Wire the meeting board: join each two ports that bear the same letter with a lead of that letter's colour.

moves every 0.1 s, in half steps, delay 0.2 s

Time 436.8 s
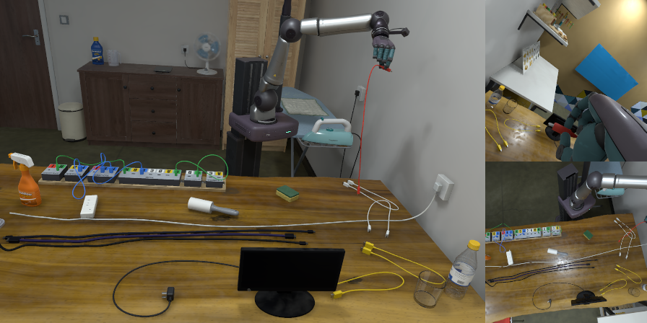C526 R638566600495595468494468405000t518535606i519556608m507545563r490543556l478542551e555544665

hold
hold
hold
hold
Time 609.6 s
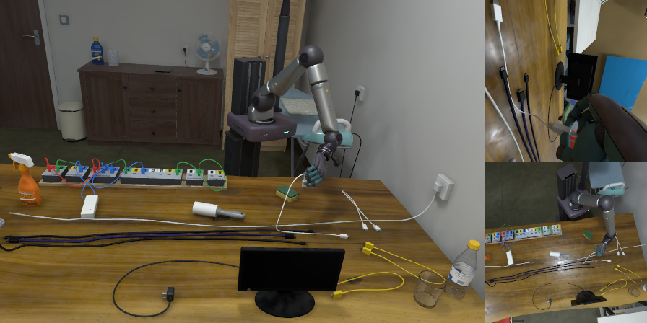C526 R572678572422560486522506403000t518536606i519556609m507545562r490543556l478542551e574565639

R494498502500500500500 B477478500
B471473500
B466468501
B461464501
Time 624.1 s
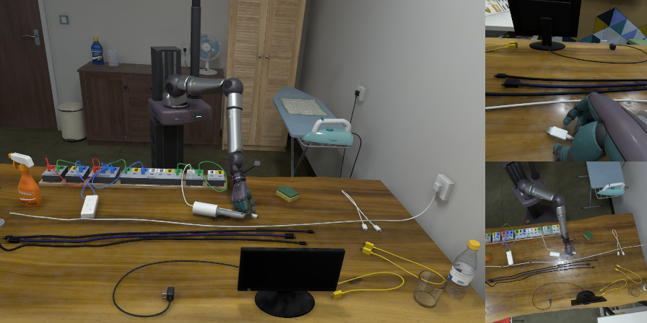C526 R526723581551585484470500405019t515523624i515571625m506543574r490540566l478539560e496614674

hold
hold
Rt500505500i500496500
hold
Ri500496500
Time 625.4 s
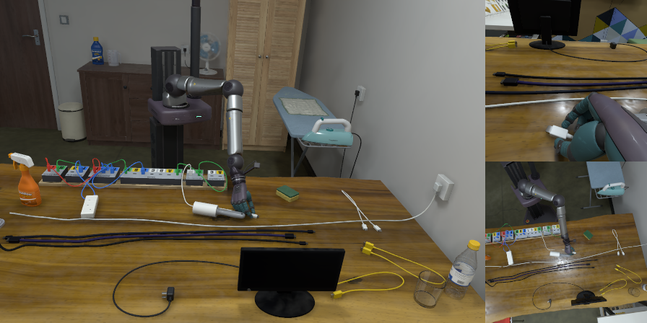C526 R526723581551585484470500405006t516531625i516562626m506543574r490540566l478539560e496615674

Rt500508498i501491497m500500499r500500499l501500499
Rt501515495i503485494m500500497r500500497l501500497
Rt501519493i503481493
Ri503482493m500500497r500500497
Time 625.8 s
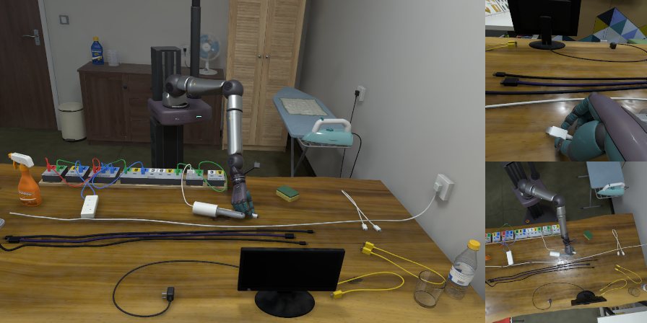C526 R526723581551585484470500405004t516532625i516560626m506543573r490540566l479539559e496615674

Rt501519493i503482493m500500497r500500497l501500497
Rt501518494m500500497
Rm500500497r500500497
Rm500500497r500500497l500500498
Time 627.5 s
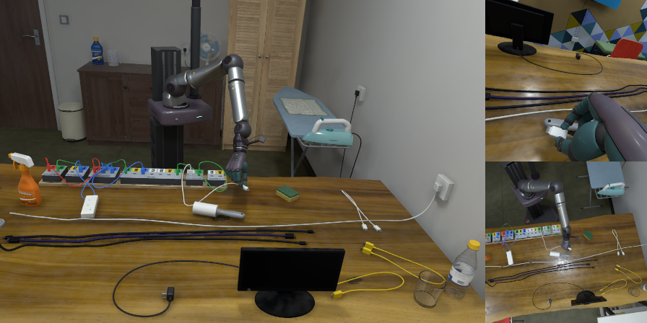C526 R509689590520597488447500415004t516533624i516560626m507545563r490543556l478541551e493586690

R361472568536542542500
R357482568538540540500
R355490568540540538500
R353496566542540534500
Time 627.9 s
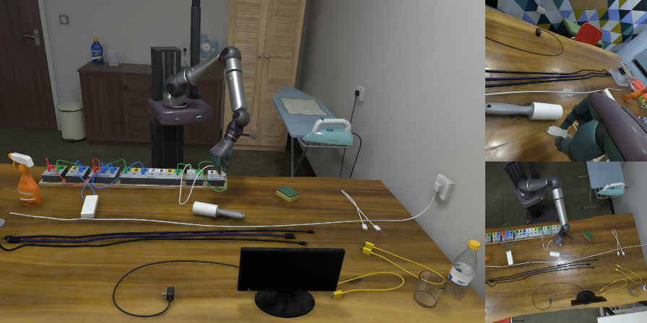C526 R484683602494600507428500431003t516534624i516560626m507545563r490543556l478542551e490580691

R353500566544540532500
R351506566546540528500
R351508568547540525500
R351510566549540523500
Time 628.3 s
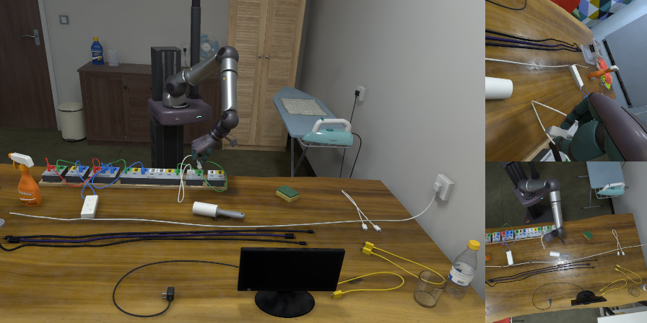C526 R458683615480592535413500450003t516534624i516560626m507545563r490543556l478542551e487580684

R351514566551540521500
R355526564553542517500
R363542559553542513500
R388570548547536510500
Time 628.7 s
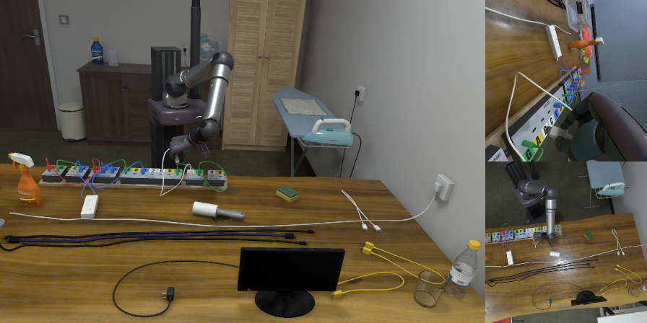C526 R433684628482574565404500474003t516534624i516560626m507545563r490543556l478542551e481587670

R420590534536526506500t502512496i501487495
R455584520520516503500t501508498i500492497
R481562511
R494532504t501509497i501491497
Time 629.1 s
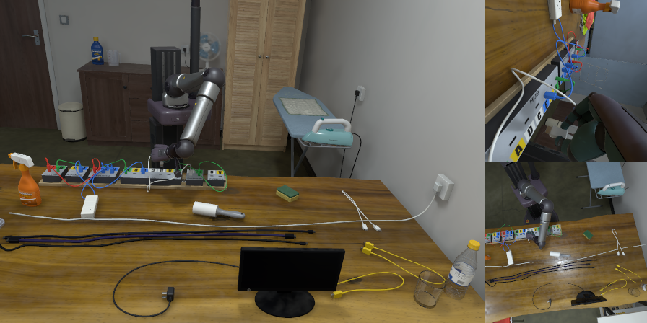C526 R417697635493555583400500492004t516533624i516560625m507545563r490543556l478542551e473603653

R500514502500500500500t501509498
Ri501492498
hold
Rt499509497i501491497
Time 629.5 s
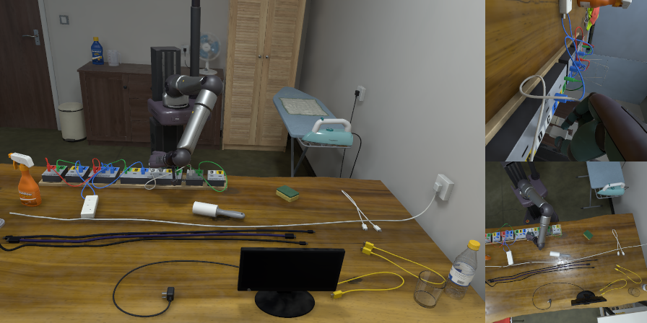C526 R417702636494554584400500493004t516533625i515560626m507545563r490543556l478542551e473607652

hold
R498504500502498498500
R500512498502498496500
R500518498
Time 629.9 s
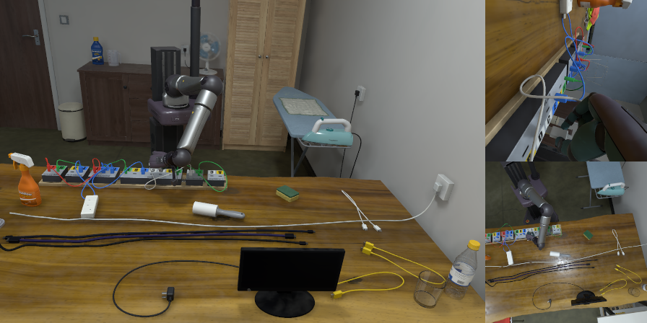C526 R417702636494554584400500493005t515533624i516560625m507545563r490543556l478542551e473607652

R500518500502500498500
R498514500
R498512502
R498508502
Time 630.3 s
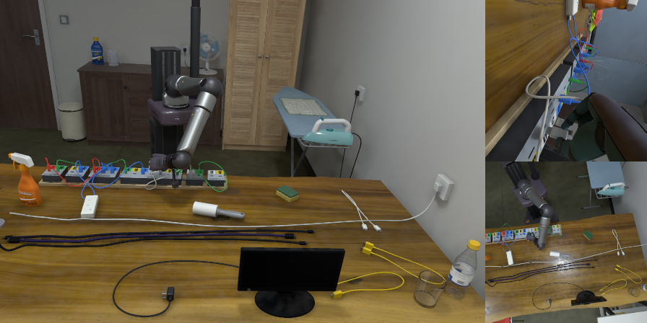C526 R417705635494553585400502492005t515533624i516560625m507545563r490543556l478542551e472609650

R500506502
R500504500
R500506500
Ri501490497
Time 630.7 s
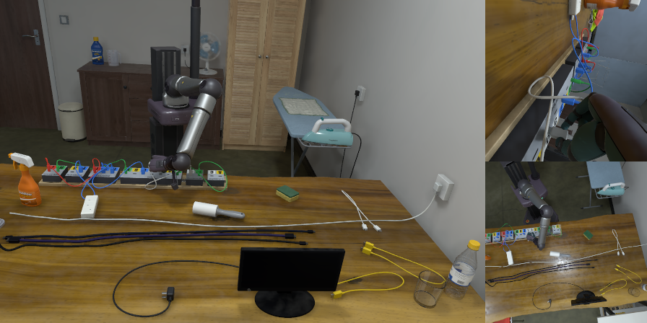C526 R417706635494553585400501492004t514533624i516560625m507545563r490543556l478542551e472610650

Rt502511497i502488496
Rt502513496i502486495
Rt503515496i503484495
Rt503516495i503482494
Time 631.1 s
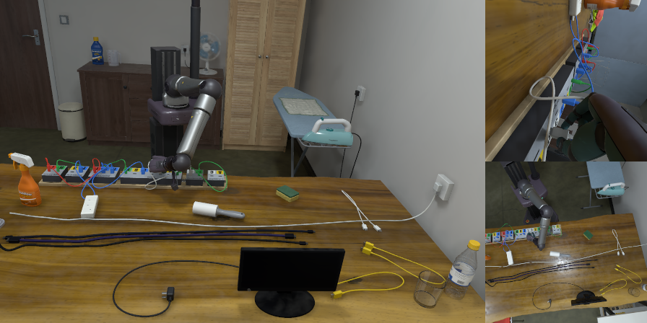C526 R417706635494553585400501492004t513534624i516560625m507545563r490543556l478542551e472611650

R500500502t503518494i503481493
R500498502
R498494502498500500500
R500492502497500510500
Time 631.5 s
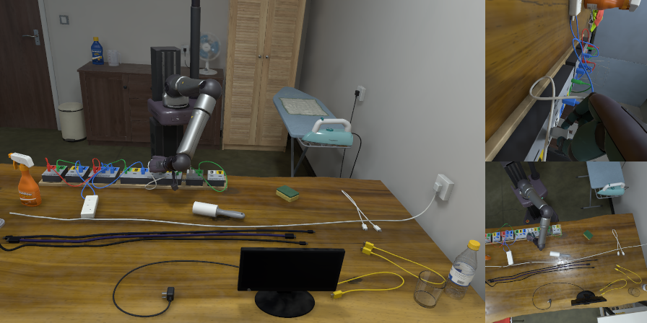C526 R417706635494553585400501492003t513534624i515561626m507545563r490543556l478542551e472611650

R502492504493502518500t503515495i503483494
R502494504495502518500t502509497i502489496
R500498502t502508498i502490497
R498504502
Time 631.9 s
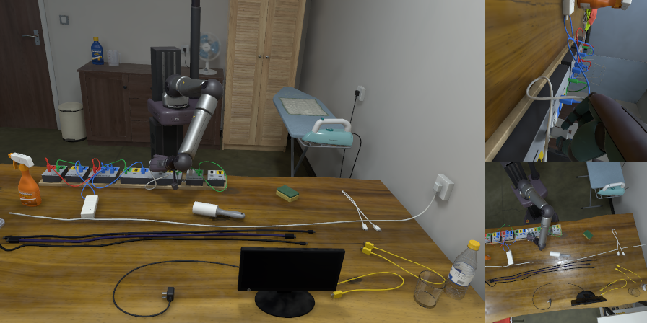C526 R417705635490555583400493493004t514534624i516560625m507545563r490543556l478542551e474612652

R498508500
R498508502
R500506502
R500506502i501490497
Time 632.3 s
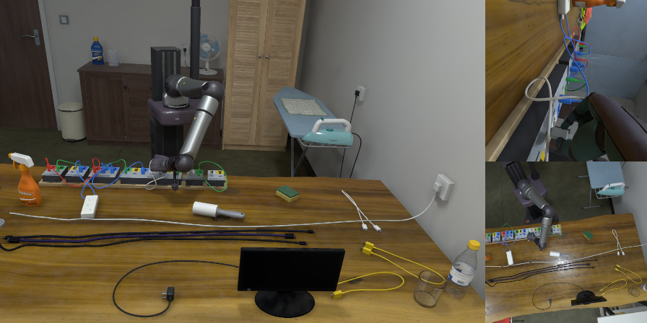C526 R417706635490555583401492493005t514533624i516560625m507545563r490543556l478542551e475613651

R500506502t502512496i502488496
Rt502514496i502486496
Rt503515495i503484494
Rt503517495i502482494
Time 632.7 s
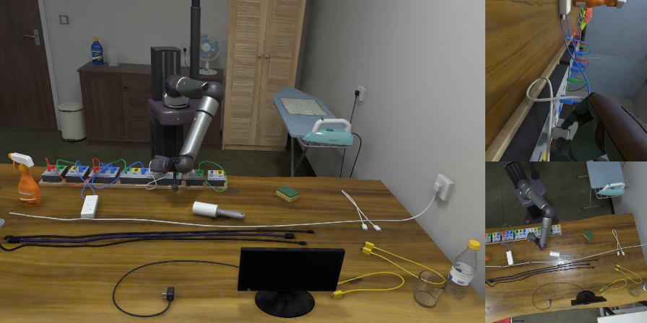C526 R417707635490554583401492493004t514534624i516560626m507545563r490543556l478542551e475614651

Rt503518494i503480493
hold
Rt504522492i504477490
Rt505528488i505471486
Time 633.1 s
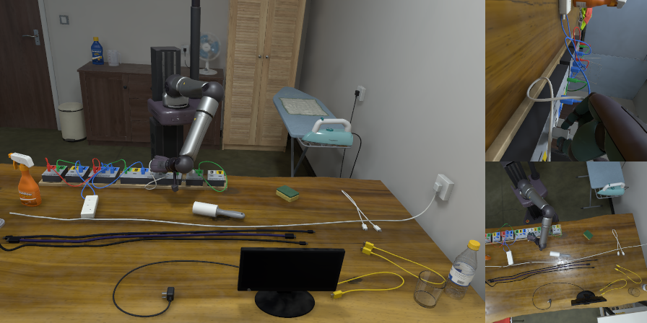C526 R417707635490554583401492493003t513534624i516560626m507545563r490543556l478542551e475614651

R502504502t505528488i504470485
R504506504t505528488
R506506504
R500506504
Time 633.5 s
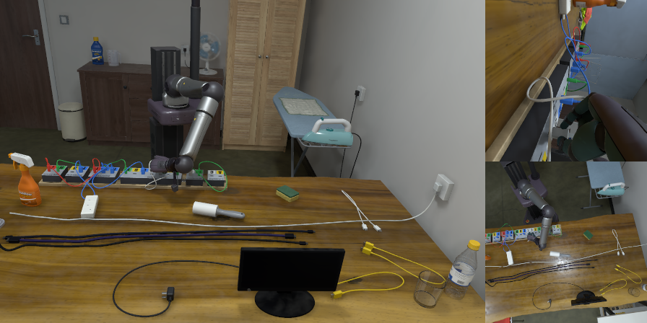C526 R417707635489554583401491493002t513535624i516560626m507545563r490543556l478542551e475614651

R496506502i505469485
R496506502
R502508502
hold
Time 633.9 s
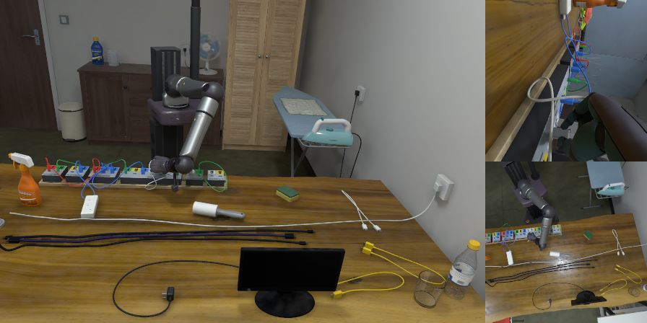C526 R417707635489554583401491493002t512535624i516560626m507545563r490543556l478542551e474614651

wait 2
R500502502i505470486
R498500502t506520492i504477490m500500502r500499502l500499501
R498498502t504505498i501493497m500499507r500499504l501499503
R498498502498500498500t503494500i500505499r500497507l501497506
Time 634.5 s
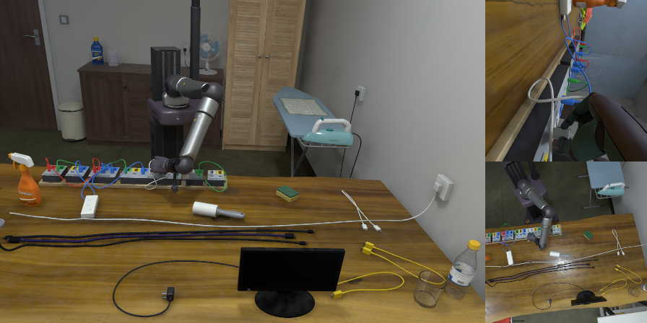C526 R417707635489554583401491493002t512535624i516560626m507545563r490543556l478542551e474614651

R498490504484500495500t503493501i500507500m500499509r500498508l501498507
R496482508470498492500t502493501i499507500
R495474510459498488500i499504501r500500502
R495474512457498488500t500499500i499500500r500500501l500500501
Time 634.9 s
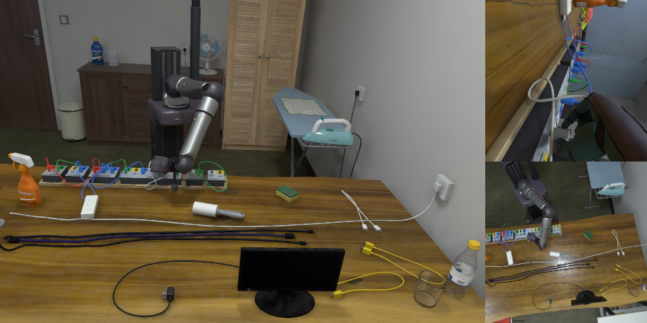C526 R417707635490559580400493493010t515529624i516565625m507543572r490540564l479539558e476609653

R495474510455498488500i500499500r500500501
R495476510457498488500
R494482508470498492500r500500501
hold
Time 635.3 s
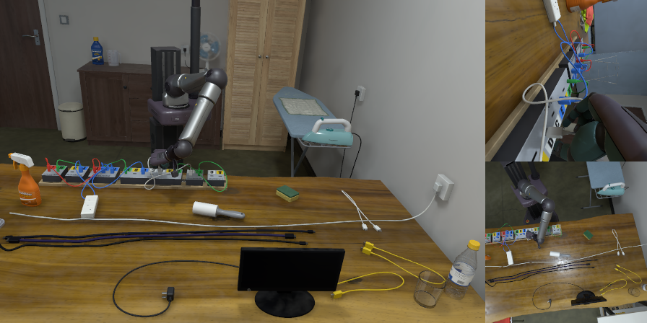C526 R417703636494578562400498493013t515527624i515567625m507543574r490540566l478539559e478595661

hold
hold
Rt500505500i500495500
R496500502
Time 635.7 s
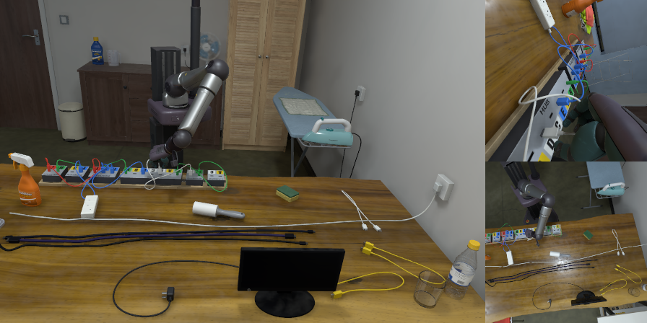C526 R416702636496584554400500493013t515527624i515567625m507543574r490540566l478539559e478591663

Rt500505500i500495500
Rt500505500i501494500
Rt500504500i501495500
Rt500504500i501494500
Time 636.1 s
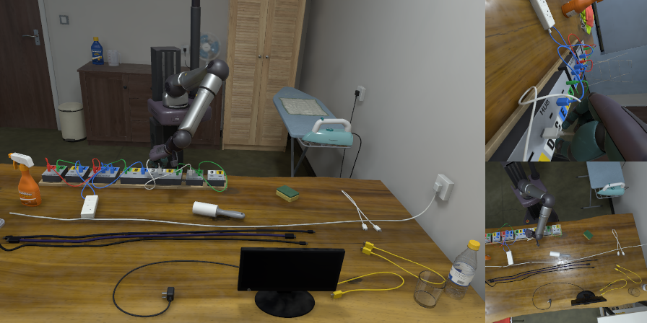C526 R416702637496584554400500493005t515532624i515562626m507543574r490540566l478539559e478592663

Rt500505500i501494500
Rt500505500i501495500
Rt500505500i500497500
Rt501506498i501493498r500500499
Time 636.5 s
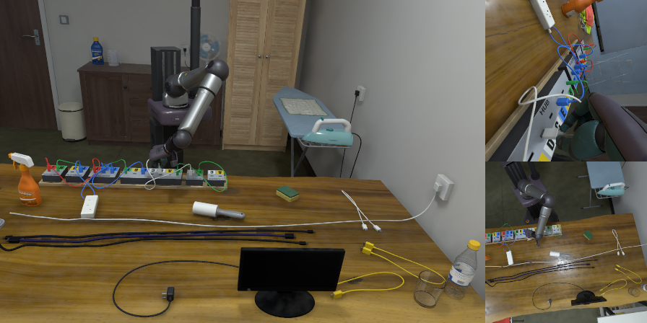C526 R416702637496584554400500493000t515537625i516556626m507543574r490540566l478539559e478592663

R502502502t501514495i502484494m500500498r500500497l500501498
R506506502t502521491i504476490m500500497l501500497
R508508502t502522491i504476490m500500497r500500497l501501497
R506512502m500500497r500500497l501501498
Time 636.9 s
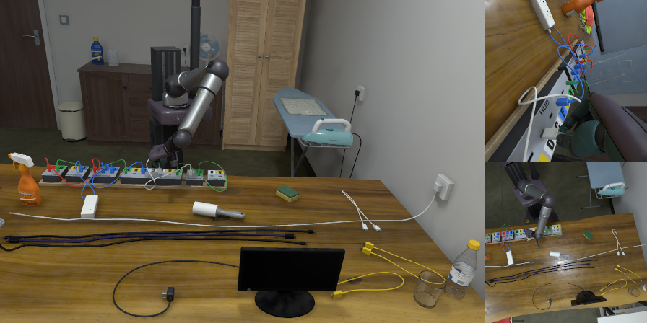C526 R416702637496584554400500493000t515538625i516554626m507543573r490540565l478539558e478592663

R504514502m500500497r500500497l501500498
R502518502m500500497r500500497l500500498
R502518502m500500497r500500497l500500498
R502518504
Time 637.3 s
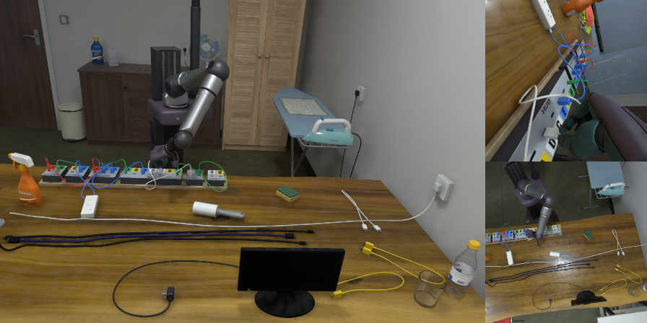C526 R417703636496584554400500493000t513539624i517553626m507543569r490540561l479540555e479593663

R504516504m500500497r500501497l500501498
hold
hold
R502514506m500501498r499501499l500501499
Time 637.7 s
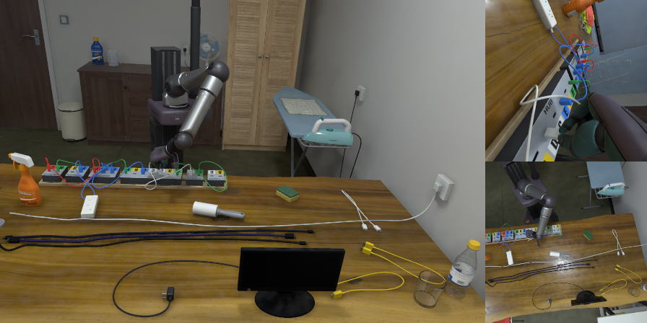C526 R417704636496584554400499493000t513539624i517553626m507543566r490540558l479541553e479593663

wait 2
R500508504m500501499r500501499l500500499
R500500500t503514495i502485494m500500502r500500501l501499501
R500494498t503501499i500500498m500500506r500501504l501497503
R500488494t502491500i499510499m500497509r500499505l501498507
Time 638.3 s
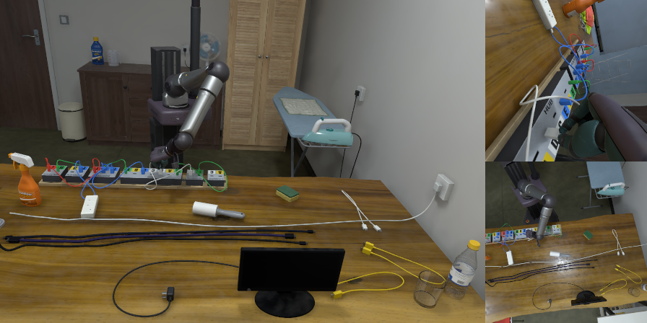C526 R417704636496584554400500493000t513539624i517553626m507545563r490542557l478542551e479593663

R499474486t502490500i499511499m500499508
R499460480t500490501i498512500r500498504l500500504
R501448474t500496500i499505500r500498503
R500446472i500501500m499501502r500499503l500500502
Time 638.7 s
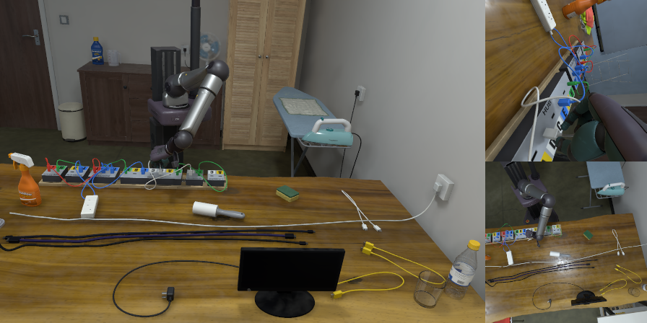C526 R418700634496584554400500493008t515530624i515564625m507543573r490541562l479539558e478591663

R501448474r500500502
R499456478
R499472486r500501501
R500486494
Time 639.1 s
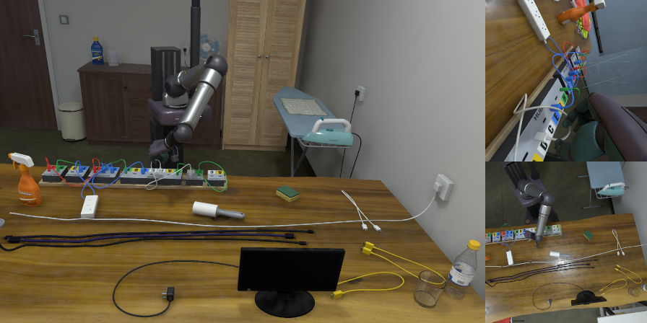C526 R418690629496584554400500493010t515529624i515565625m506544575r490540565l478539560e476586665

hold
hold
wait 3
R498502502
hold
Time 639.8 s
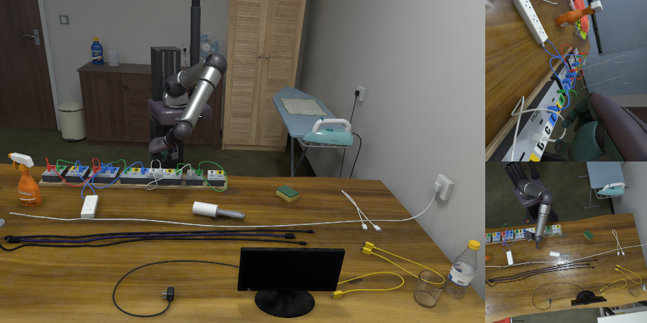C526 R418689628496584554400500493010t515529624i515565625m506544575r490540566l478539560e476586665

hold
hold
R498484500500500498500t500495500i500504500
R502468496498498494500
R513450483489490483500
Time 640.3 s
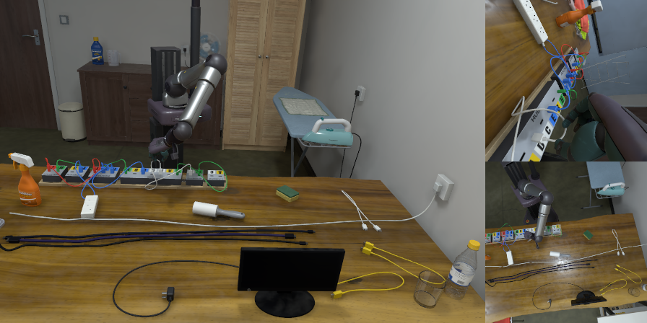C526 R418689628496584554400500493011t515529624i516566625m506544575r490540566l478539560e476585665

R526444469480480467500
R538458456470474456500
R545482449465470450500
R556502457461470448500
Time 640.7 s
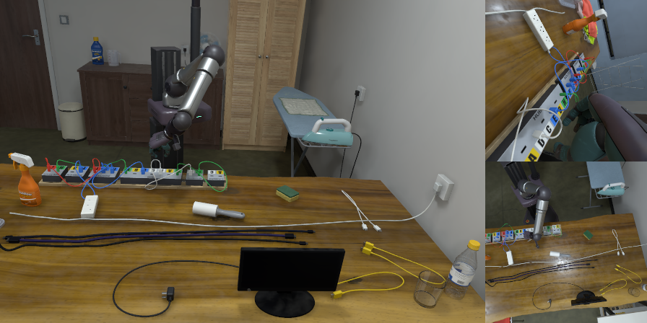C526 R422681623506589546403515482017t515525624i516569625m506544575r490540566l478539560e470573671

R568512466459472448500
R581516480455474448500
R590520489451476451500
R596520497451480455500
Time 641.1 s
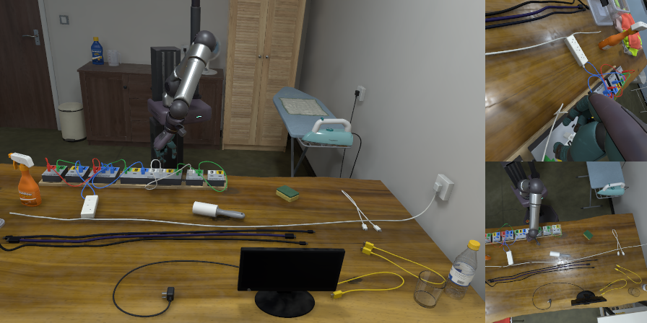C526 R435682615528592527417537459017t515525624i516569625m506544575r490540566l479539560e459561676

R598520501452486459500
R596518505454492464500
R593518507456496468500
R593520511458500472500
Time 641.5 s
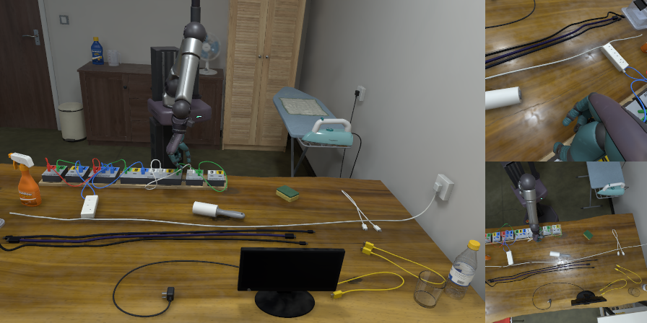C526 R453686614550587504432542440017t515525624i516569625m506544575r490540566l479539560e447555677

R597520513459502476500
R611522516459508478500
R621524520459514480500
R627526521461520484500e609562474
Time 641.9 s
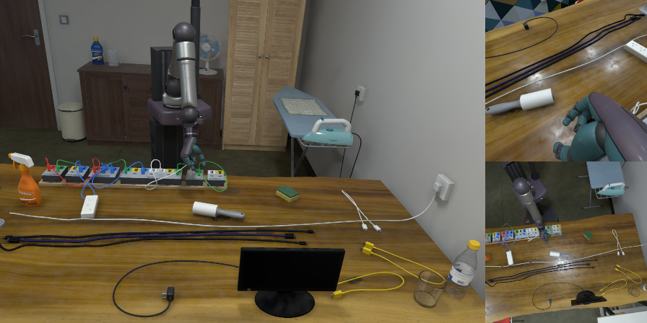C526 R474690615563575480437533430017t515525624i516569625m506544575r490540566l479539560e440558669

R625526523465524490500e632568493
R622524526468528496500
R616526528474530501500
R608528530480534507500
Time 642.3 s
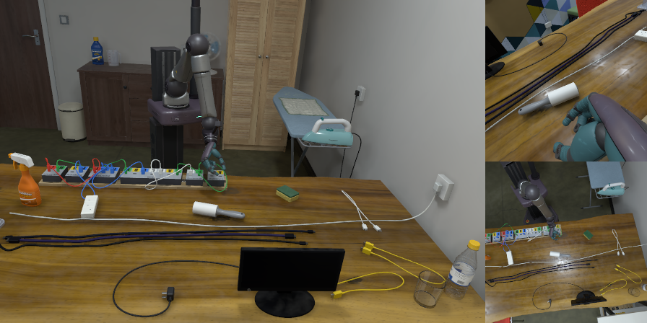C526 R493693617563566459430524433017t515525624i516569625m506544575r490540566l479539560e461570667

R602528533485534511500
R588526535491532511500
R568522532495526510500
R537514520498516506500
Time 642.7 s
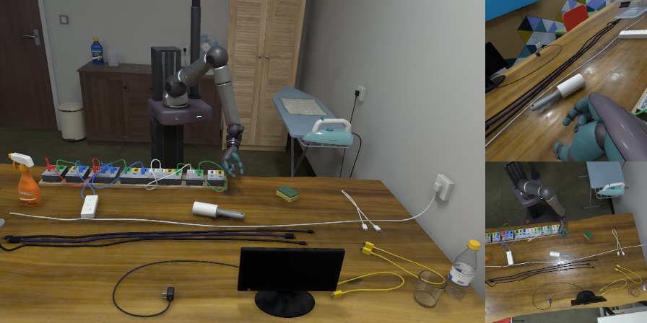C526 R512698622549564440417513446017t515525624i516569625m506544575r490540566l479539560e480581673

R515506509500508504500
hold
hold
hold
